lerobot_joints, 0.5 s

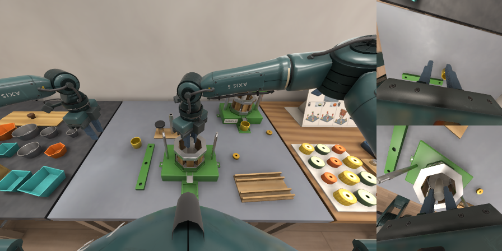R joints 105 14 -108 96 -77 75 33, 427 -8 157, 0 0 -100, 70 -71 0, 23. L joints 106 61 -113 95 -83 80 -59, 476 355 151, 0 0 -100, 100 -1 0, 31. Torso joints 445. Base. Head 0 43. Camera 112 0 528, 73 0 -68, 0 -100 0
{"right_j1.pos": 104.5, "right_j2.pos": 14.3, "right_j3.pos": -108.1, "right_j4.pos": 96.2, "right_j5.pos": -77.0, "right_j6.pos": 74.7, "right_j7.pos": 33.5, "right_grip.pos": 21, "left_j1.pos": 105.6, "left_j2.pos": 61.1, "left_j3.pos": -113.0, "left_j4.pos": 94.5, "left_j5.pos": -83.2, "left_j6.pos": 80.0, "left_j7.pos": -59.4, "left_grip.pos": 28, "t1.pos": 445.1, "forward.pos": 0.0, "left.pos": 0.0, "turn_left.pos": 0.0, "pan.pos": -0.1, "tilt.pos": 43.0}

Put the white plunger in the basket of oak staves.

{"right_j1.pos": 103.4, "right_j2.pos": 14.1, "right_j3.pos": -108.9, "right_j4.pos": 96.1, "right_j5.pos": -78.2, "right_j6.pos": 73.6, "right_j7.pos": 33.8, "right_grip.pos": 0, "left_j1.pos": 105.6, "left_j2.pos": 61.1, "left_j3.pos": -113.0, "left_j4.pos": 94.5, "left_j5.pos": -83.3, "left_j6.pos": 80.0, "left_j7.pos": -59.4, "left_grip.pos": 28, "t1.pos": 445.1, "forward.pos": 0.0, "left.pos": 0.0, "turn_left.pos": 0.0, "pan.pos": -0.1, "tilt.pos": 43.0}
